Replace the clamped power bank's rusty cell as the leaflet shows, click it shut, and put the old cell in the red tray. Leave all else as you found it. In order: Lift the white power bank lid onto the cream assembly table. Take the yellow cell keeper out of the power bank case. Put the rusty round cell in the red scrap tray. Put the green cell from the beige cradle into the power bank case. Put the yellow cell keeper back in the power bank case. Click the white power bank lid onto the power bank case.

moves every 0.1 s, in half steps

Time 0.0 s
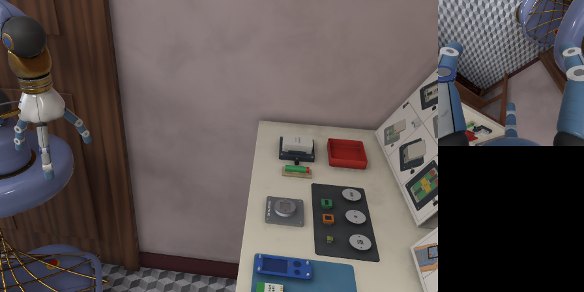C533 R415630437500600500475500597142t500418647i571541647m429541647e349545479

hold
B502499500
B506497500
B513495500
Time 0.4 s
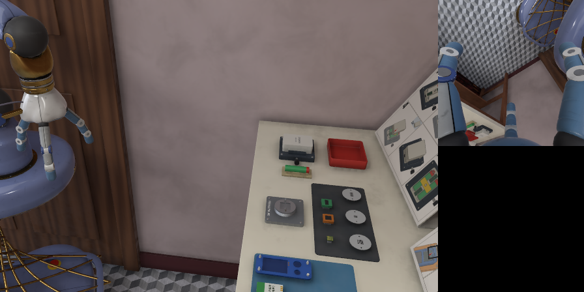C533 R416630436500600500476500597142t500418647i571541647m429541647e350545479

B519493500
B525490500
B531487500
B537485500
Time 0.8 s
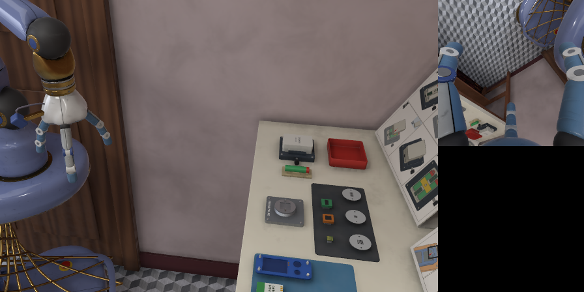C533 R429630435500600500476500597142t500418647i571541647m429541647e361545477

B541483501
B545482501
B548481500
B551479500
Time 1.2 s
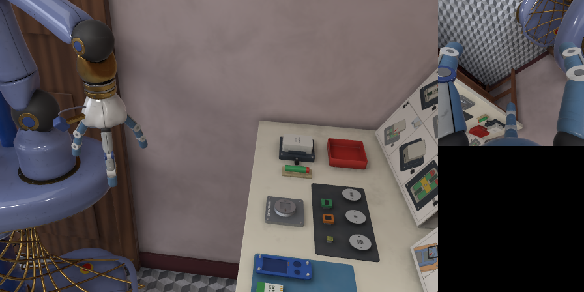C533 R447630433500600500475500597142t500418647i571541647m429541647e381545475

B553478500
B553479500
B553479501
B552479501
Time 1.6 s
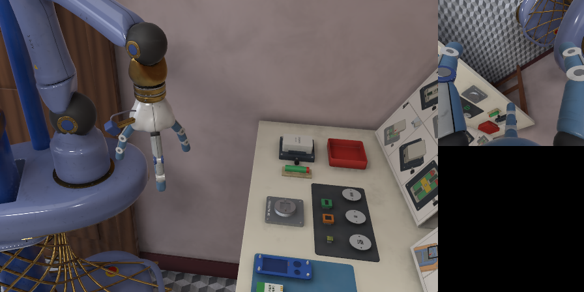C533 R474630429500600500475500597142t500418647i571541647m429541647e405545471

B550479500
B547481500
B544483500
B540484500
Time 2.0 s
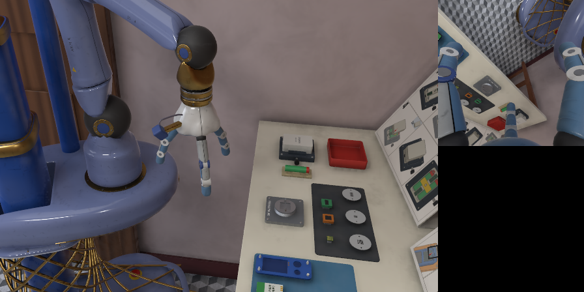C533 R493630427499600500475500597142t500418647i571541647m429541647e427545469

B535485501
B530488501
B524491500
B518493500
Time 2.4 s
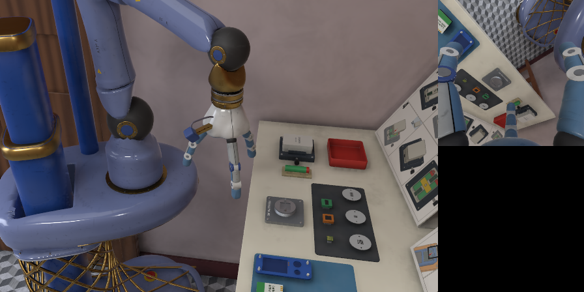C533 R508630425499600500475500597142t500418647i571541647m429541647e441545467

B511495500
hold
hold
hold
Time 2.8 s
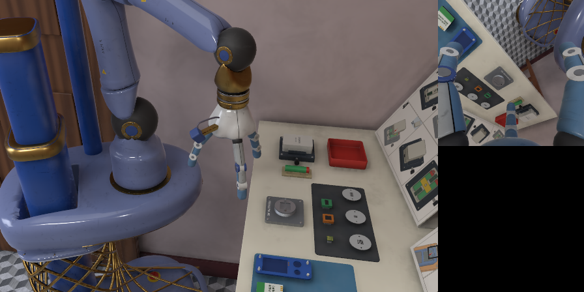C533 R510630425500600500475500597142t500418647i571541647m429541647e444545466

hold
R508502514500502500500t500503500i498499500m502499500
R517504532500506500500t500508500i493496500m507496500
R531508551500516500500t500512500i490494500m510494500
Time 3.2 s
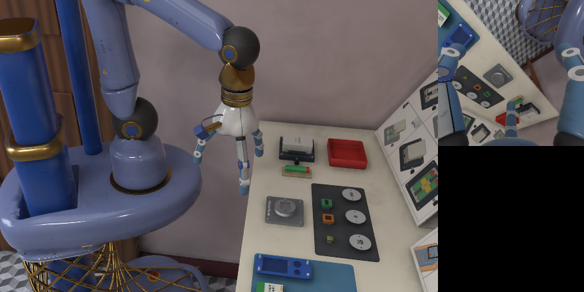C533 R512630429499600500478500598136t500424647i566538647m434538647e444545467

R539510567500528500500t500510500i491495500m509495500
R546512581500542500500i501500500m499500500
R550512587502552498500t500506502i489494502m511494502
R552514591502560498500t500495500i499499500m501499500
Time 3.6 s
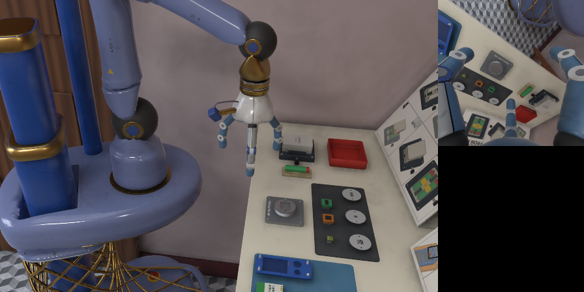C533 R522633446499600500511500599116t500434648i557533648m443533648e447544468

R552514591502564500500t500499499i498499499m502499499
R552514591502564500500t500501498i501501498m499501498
R552514591502562498500t500512501i487493501m513493501
R552512593502562498500t500526500i468482498m532482498
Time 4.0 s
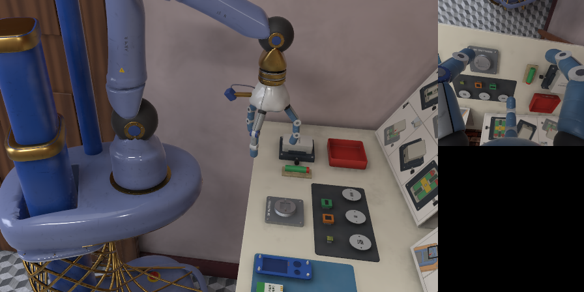C533 R533636466499600499555501584103t500438648i551529648m449529648e456544470

R552512591502564498500t500499500i502501500m498501500
R552514591502564498500i513507499m487507499
R552514591502564498500
R554514591502564498500
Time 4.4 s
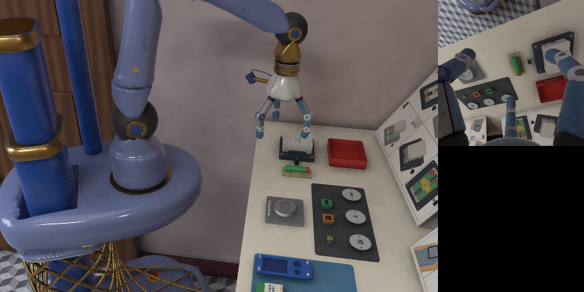C533 R543639483499600499584501554111t500435647i555531648m445531648e468545475

R554514591502564498500
R552514591502562498500
R550518585502560498500
R541532569502554500500
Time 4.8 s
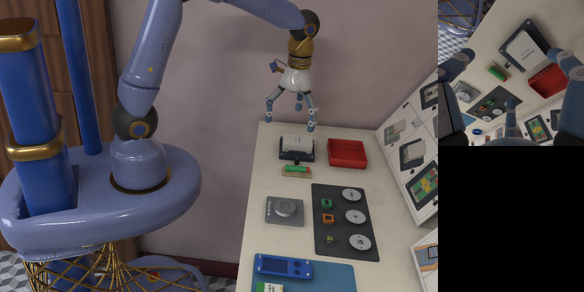C533 R555643503499600499600501506116t500434647i557533647m443533647e481549482

R529544549502544500500
R515544526502530498500
R508536510502518498500
R504520500502508498500
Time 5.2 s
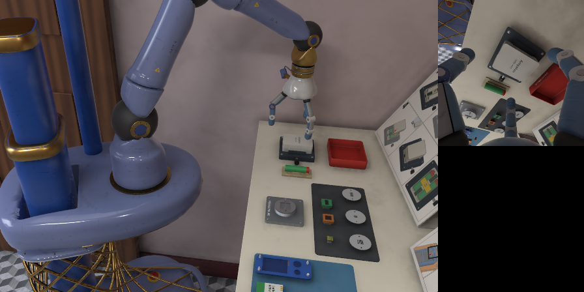C533 R558652509499600500599501486116t500434647i557533647m443533647e488553487

hold
R500500498500500498500
hold
hold
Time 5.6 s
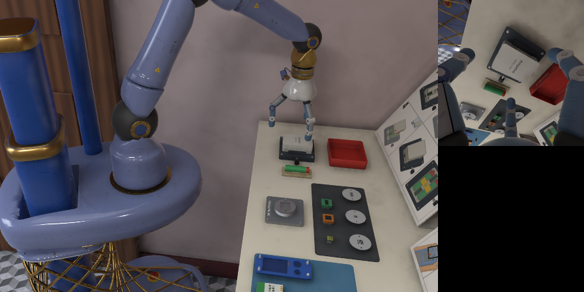C533 R558652508500600500599500486116t500434647i557533647m443533647e488553487

R500518496t500504500i499499500m501499500
R500538494500502500500t500510500i494497500m506497500
R500546496t500512500i491495500m509495500
R498542498i490495500m509495500
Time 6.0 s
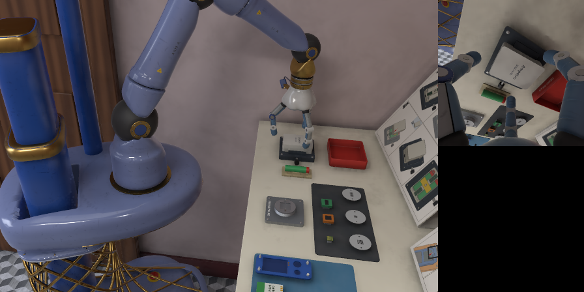C533 R558659508500600500599500485099t500445647i551529647m449529647e490554488

R500534500t500505500i490495500m509495500
R500524500i490494500m510494500
R500514500t500504500i490494500m510494500
R500506500t500506500i490494500m510494500
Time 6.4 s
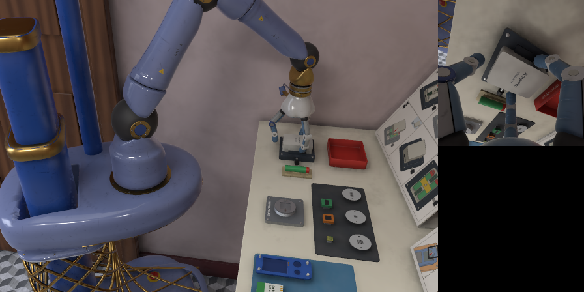C533 R558664508500600500599500485078t500449647i539523647m461523647e493556489

R500502500t500508500i490494500m510494500
Rt500511500i495497500m505497500
Rt500512499i500500499m500500499
Rt500505499i489494497m511494497
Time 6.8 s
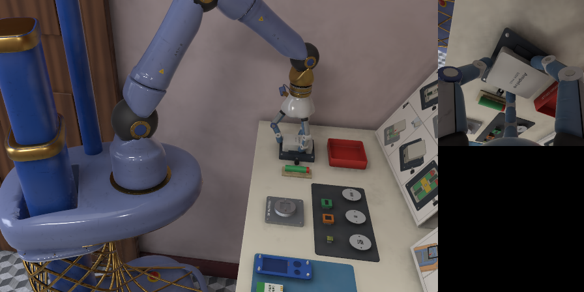C533 R558664508500600500599500485065t500462647i537521647m464520647e493556489

Rt500513496i474485491m526486491
Rt500523491i461478481m538479481
Rt500526489i459478478m540479478
Rt500523491i461481481m538481481
Rt500521492i463482482m536482483
Rt500519493i465483483m534483484
Rt500518494i466483485m533484485
Ri466484485
hold
Rt500517494
Ri467484485m532485486
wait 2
R498494500t500518494i466484485m533484485
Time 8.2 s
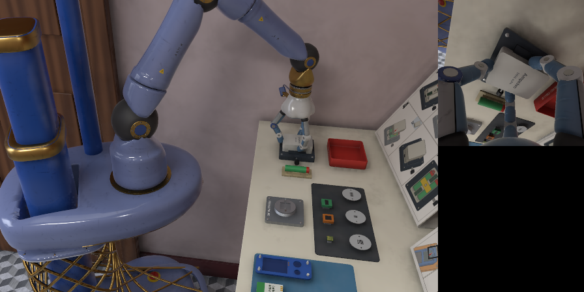C533 R558664508500600500599500485059t500464645i535518646m466518646e493556489

R498490500
R498488500
R500490500
R500486500
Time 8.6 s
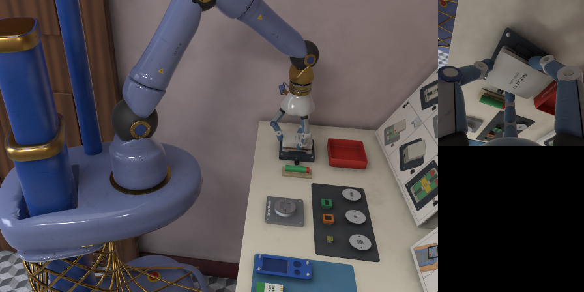C533 R558663508500600500599500485059t500464645i535518646m466517646e492555489

R500482500
R500476500
R500474498
R500478498
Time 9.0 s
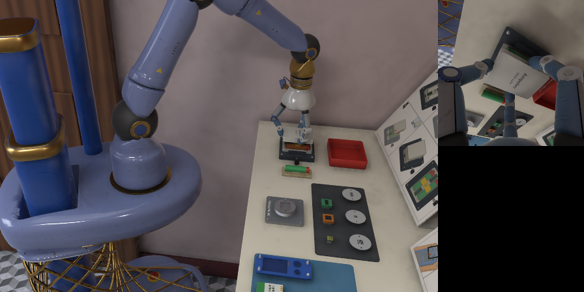C533 R558659508500600500599500485059t500464645i535518646m466517646e490554488

R500484500
hold
Rm534485485
hold
hold
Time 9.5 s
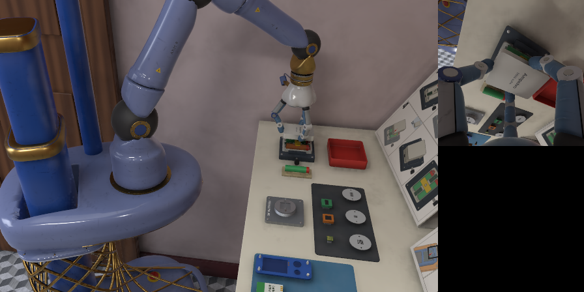C533 R558656508500600500599500485059t500464645i535518646m466517646e489554487

R492498484
R481500466
R467500441
R458500425
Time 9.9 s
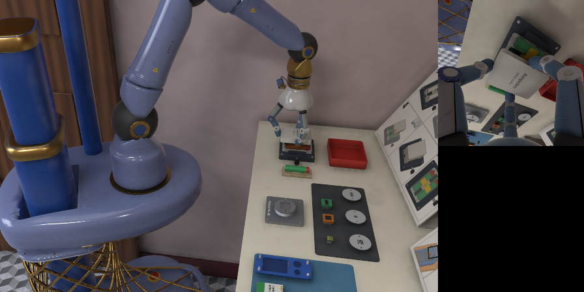C533 R554656501500600500599500485059t500464645i535518646m466517646e485551484

R450500411498500502500
R446502405
R446504401498500500500
R448508405
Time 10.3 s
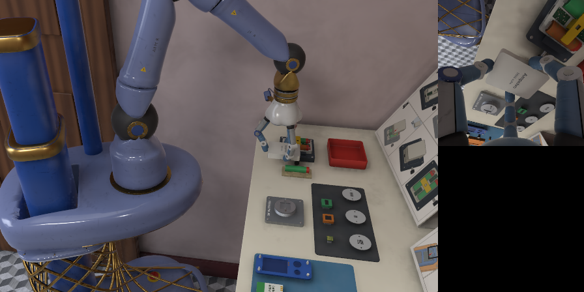C533 R543657481501600500599500485059t500464645i535518646m466517646e476547477

R458530425
R471554449
R487560472
R496550490
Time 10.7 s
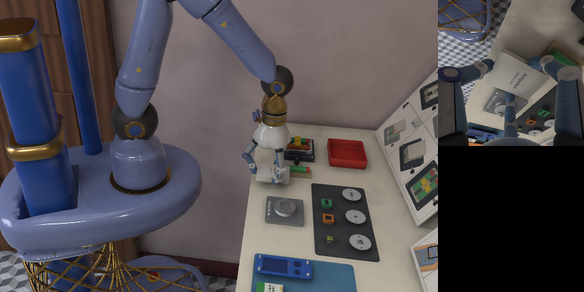C533 R536666469500600500599500485059t500464645i535518646m466517646e476547474

R500532500
R500516500i465485484m534486485
hold
R498502500
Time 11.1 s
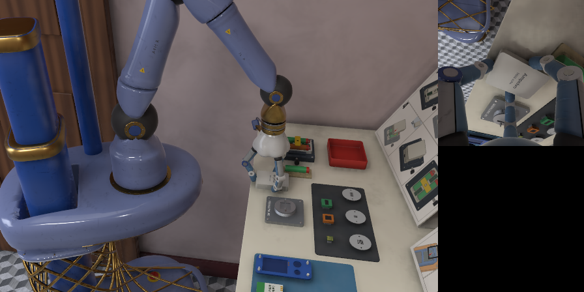C533 R536670469500600500599500485059t500464645i535518646m466518646e480548475

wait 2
Rt500509498i481492495m519492495
Rt500499500i499500500m501500500
R500502500i501500500m499500500
Rt500499500i501501500m499501500
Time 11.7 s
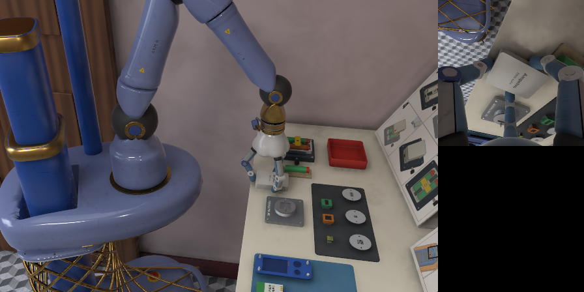C533 R536670469501600500599499485063t500462645i536519646m464518646e480548475

Rt500499500i501501500m499501500
Rt500498500i502501500m498502500
Rt500490500i507505500m493506500
Rt500490501i508507501m492507501
Rt500493501i508507501m492507501
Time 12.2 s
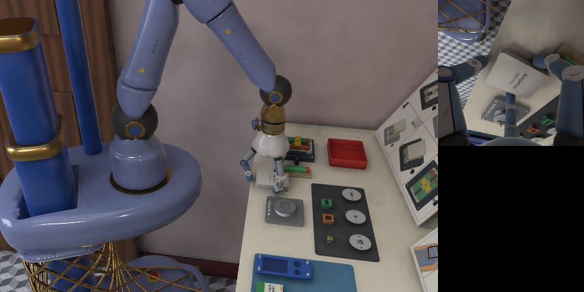C533 R536670469501600499599499485078t500452646i541523646m459523646e480548475

Ri507506501m493506501
Ri505505500m495505500
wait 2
Ri501502500
Ri500501500m499500500
Rm500500501
Ri499500500m501499500
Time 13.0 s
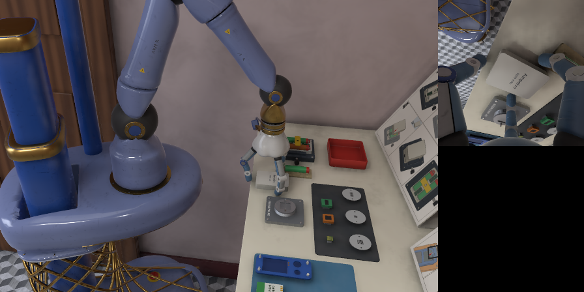C533 R536670469501600499599499485087t500451646i545527646m455527647e480548475

R500494500t500506500i496497500m504497500
R500478500t500511500i490494500m509494500
R500460502500498500500t500512500i490493500m510494500
R502448504500492500500t500512500i490494500m510494500
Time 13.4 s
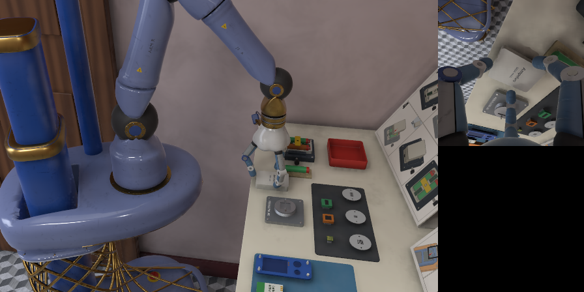C533 R536664469501600499599499486065t500463647i536521646m463521647e476547475

R514446518500480500500t500512500i490494500m510494500
R529452539500462502500t500512500i490494500m510494500
R541468557500444502500t500505500i490494500m510494500
R547486567500426500500t500502500
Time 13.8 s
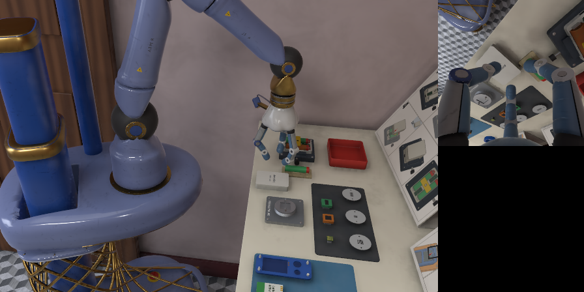C533 R543656478500600499598500519040t500474647i525514647m475514647e474547475

R548498573500412500500t500509497i490495496m510494496
R548500573500408500500t500502500i499499500m502499500
R549500569500406500500t500503499i496498499m504498499
R545500565500406500500t500510496i486492494m514492494
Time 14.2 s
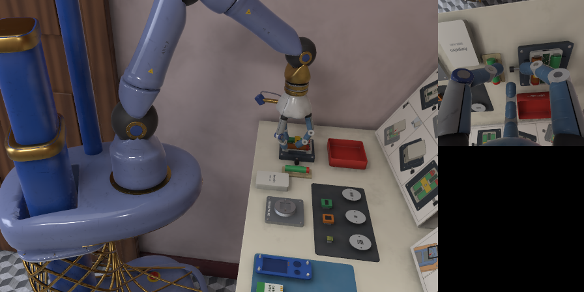C533 R553656493500600499564501577028t500479645i519511645m481511645e484550479

R541502561502414500500t500499501i501501501m499501501
R535504551502428498500t500504499i494497498m506497498
R527508537500444498500t500493503i507504504m493504504
R517512526500464498500
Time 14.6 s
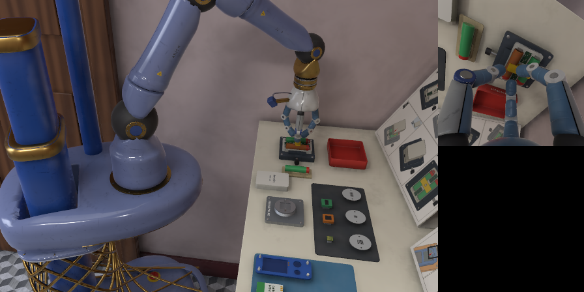C533 R560657503500600499520501598022t500480646i516510645m484510645e492554482

R510512516502480498500
hold
hold
hold
hold
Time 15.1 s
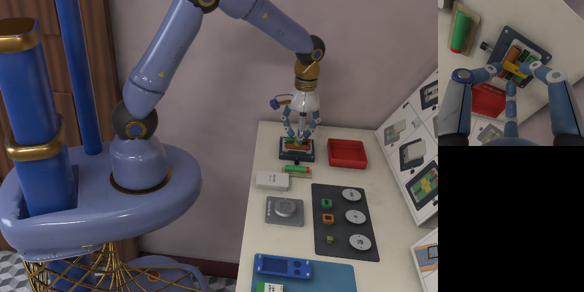C533 R561658505501600500514500599030t500477647i520512646m480511647e493555482

R500510500500500502500
R500520500
R500522500
R498520500
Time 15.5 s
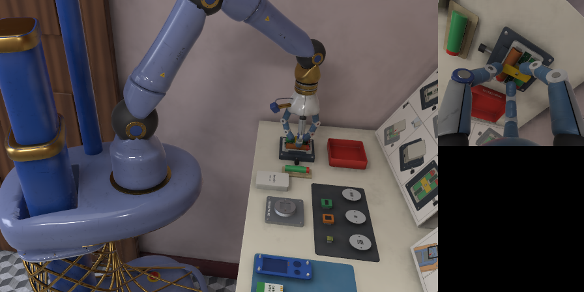C533 R561661505500600500514500599030t500477647i520512646m480511647e495556482

R500516500
R500510500
hold
hold
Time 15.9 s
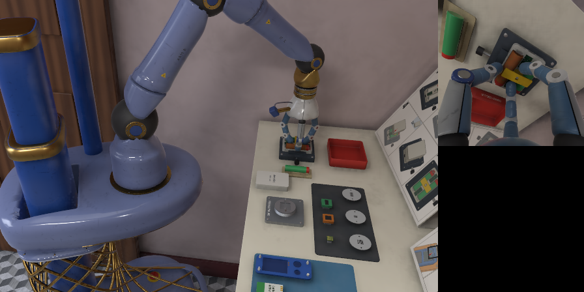C533 R561664505500600500514500599030t500477647i520512647m480511647e496556483

hold
Ri498498501m502498501
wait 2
Ri497498500m504498500
Ri496498499m504498499
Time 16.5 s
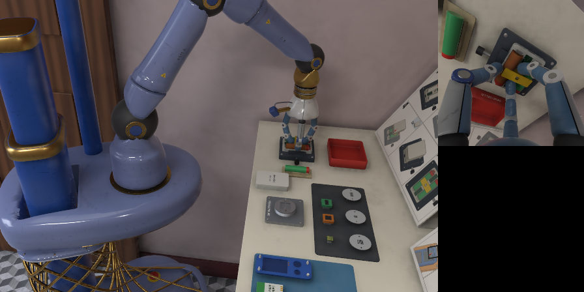C533 R561664505500600500514500599026t500477647i518510647m483510648e496556483

Ri496498499m504498499
hold
Ri497499499m503499499
Ri496499499m504499499
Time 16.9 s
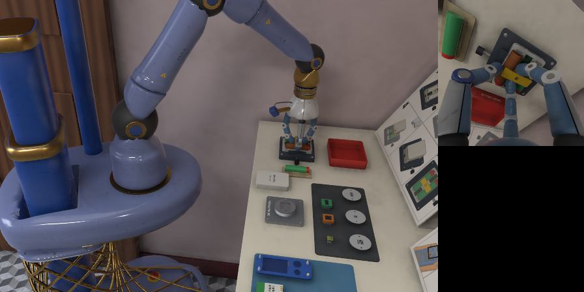C533 R561664505500600500514500599022t500477647i515508647m485508647e496556483

Rm505499498
Rm506499498
Ri495500499m506499497
hold
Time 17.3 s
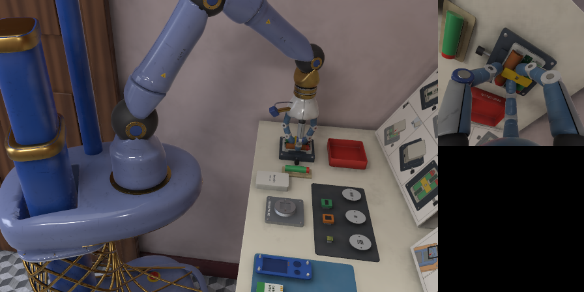C533 R561664505500600500514500599021t500477647i515508647m487508647e496556483

R500494500
R500486500
R500480500
R500476498
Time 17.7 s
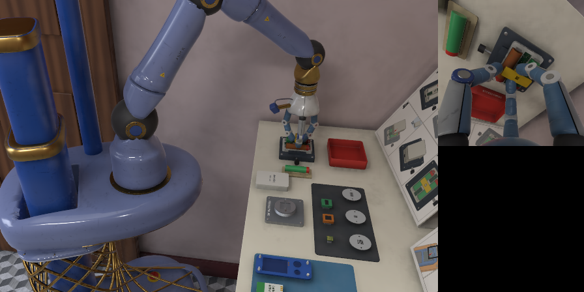C533 R561661505500600500514500599021t500477647i515509648m487507646e495556482

R500484498
hold
hold
R482500500
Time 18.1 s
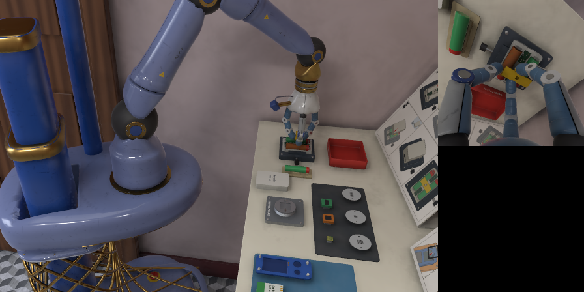C533 R561660504500600500514500599021t500477647i515509648m487507646e494555482

R460500497500498500500
R436498495500496500500
R422502492500494502500
R422518492500494502500
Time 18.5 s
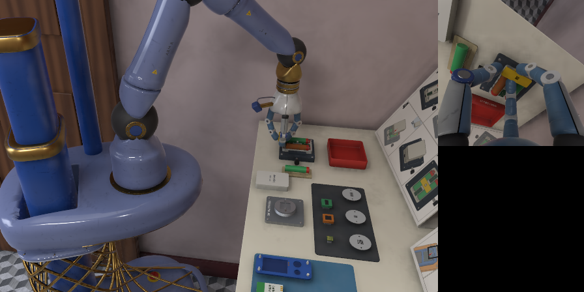C533 R547660503500600500511500599021t500477647i515509648m487507646e485551480

R436534493500494502500
R464544497
R488542500500498502500
R498530500
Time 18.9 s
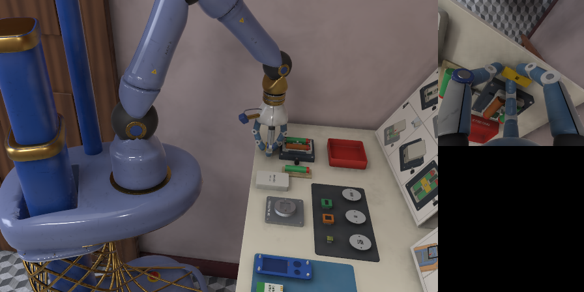C533 R540669503499600500508500600021t500477647i515509648m487507646e484550481

R500516498
hold
R500502500
Ri498499499m500501501
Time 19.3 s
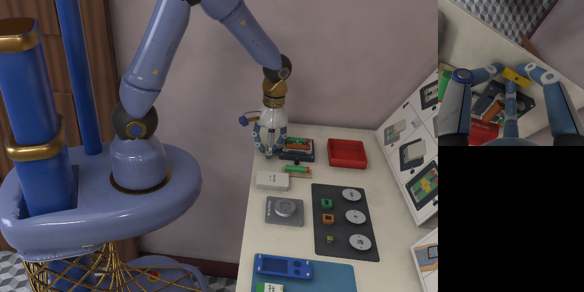C533 R540670503499600500508500600021t500477647i515509647m487507646e485551481

hold
Ri499499499m501500500
Ri499500500
Ri500501500m501500499
Rt500498500i501501500m500501499
Rt500497500i502502500m499501499
Rt500497500i503502500m498502500
